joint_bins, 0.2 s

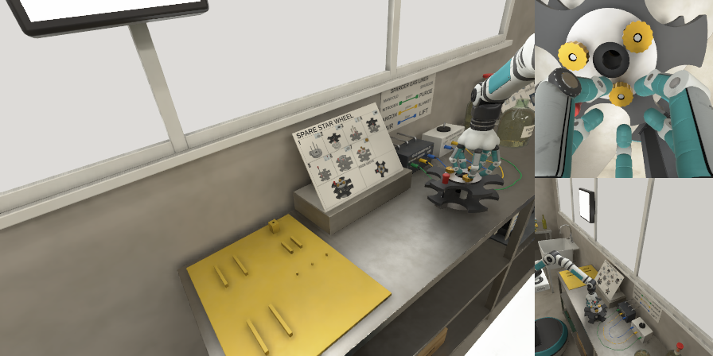R joints 53 43 77 0 59 154, 451 -510 978, 1 -1 -100, -89 45 -1, 48, tips 0 -33 147, 30 -10 146, 18 25 147, -19 26 146, -30 -9 147. Torso joints 701. Base. Camera 105 424 1489, 78 -39 -48, -52 -84 -16

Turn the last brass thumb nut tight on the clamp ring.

134 106 149 126 114 130 110 128 123 128 134 127 128 131 132 128 125 133 128 123 126 128 128 128 128 128
